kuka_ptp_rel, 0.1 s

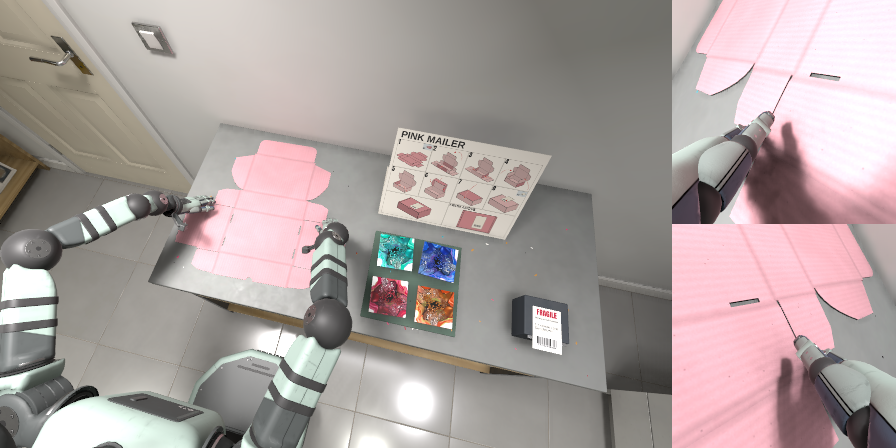R joints 107 17 30 63 24 -24 -47, 628 -208 815, -25 -9 -96, 90 35 -27, 25, tips 46 87 62, 22 120 81, 4 129 85, -15 122 82. L joints 111 25 31 74 27 -16 -45, 602 244 812, -25 6 -97, -94 24 26, 25, tips 47 -87 63, 22 -120 81, 3 -130 84, -15 -122 82. Torso joints 684. Base. Camera 290 -317 1819, 38 10 -92, 25 -97 0

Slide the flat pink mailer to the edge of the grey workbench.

R: PTP_REL {A1 0.49, A2 0.33, A3 0.11, A4 1.53, A5 0.09, A6 0.95, A7 0.27}
R: GRIP(24.8)
L: PTP_REL {A1 0.32, A2 0.16, A3 0.06, A4 0.98, A5 0.11, A6 0.60, A7 0.27}
L: GRIP(24.5)
